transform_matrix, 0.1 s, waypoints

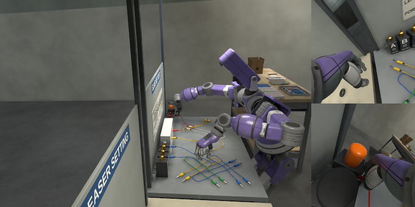R 464 -677 61, 3 -1 -100, -27 -96 0, 15, tips 15 33 124, 24 63 126, 6 63 125, -10 42 63. L 461 352 224, 1 0 -100, -98 -17 -1, 26, tips 15 -26 124, 23 -67 126, 6 -67 125, -10 -41 66. Base. Camera 732 1437 899, -3 -95 -32, -100 5 -5
right matrix: 0.962 -0.273 0.031 0.464 -0.272 -0.962 -0.013 -0.677 0.034 0.004 -0.999 0.061; gripper: 0.015; thumb: 0.015 0.033 0.124; index: 0.024 0.063 0.126; middle: 0.006 0.063 0.125; ring: -0.010 0.042 0.063
left matrix: 0.174 -0.985 0.005 0.461 -0.985 -0.174 0.002 0.352 -0.001 -0.005 -1.000 0.224; gripper: 0.026; thumb: 0.015 -0.026 0.124; index: 0.023 -0.067 0.126; middle: 0.006 -0.067 0.125; ring: -0.010 -0.041 0.066
base: 0.000 0.000 0.000

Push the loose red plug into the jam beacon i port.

right matrix: 0.959 -0.282 0.033 0.464 -0.282 -0.959 -0.011 -0.676 0.035 0.001 -0.999 0.061; gripper: 0.022; thumb: 0.016 0.029 0.124; index: 0.023 0.064 0.126; middle: 0.006 0.064 0.125; ring: -0.010 0.040 0.066
left matrix: 0.183 -0.983 0.005 0.462 -0.983 -0.183 0.005 0.352 -0.004 -0.005 -1.000 0.223; gripper: 0.027; middle: 0.007 -0.066 0.126; ring: -0.010 -0.040 0.065
